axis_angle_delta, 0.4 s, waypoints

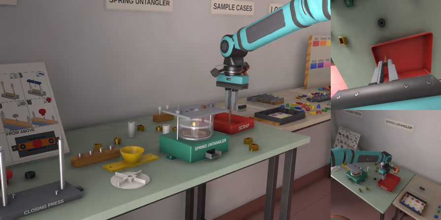R 618 -153 93, 0 1 -100, 100 3 0, 13. Camera -207 982 396, 70 -68 -23, -69 -72 2

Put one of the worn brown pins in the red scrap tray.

position: 0.0 -0.7 -2.8; rotation: -0.02 -0.24 0.97 0.1; gripper: 1.1
